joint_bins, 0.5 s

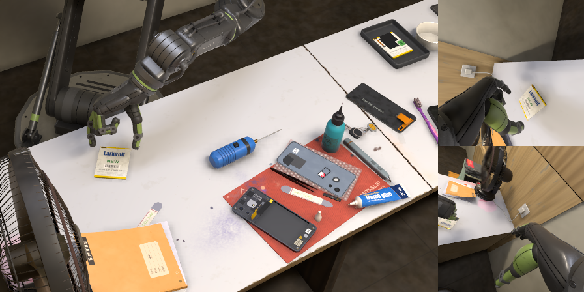R joints 108 14 -80 108 -106 100 -89, 425 28 303, 0 0 -100, 100 0 0, 96, tips 15 -12 123, 21 106 124, 4 106 125, -13 107 122, -28 104 102. L joints 27 49 -19 99 75 -67 -68, 524 289 67, 46 10 -88, -21 98 1, 48, tips 15 -4 124, 15 -90 125, 6 -44 74, -10 -40 66, -22 -39 60. Torso joints 352. Camera 1325 641 1065, -65 -11 -76, -24 97 6

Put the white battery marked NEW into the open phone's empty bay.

128 128 128 128 128 128 128 255 128 128 128 128 128 128 128 128 128 128 128 128 128 128 128 115 124 126 126 124 140 120 126 128 128 128 128 128 128 128 128 128 128 128 128 128 128 128 128
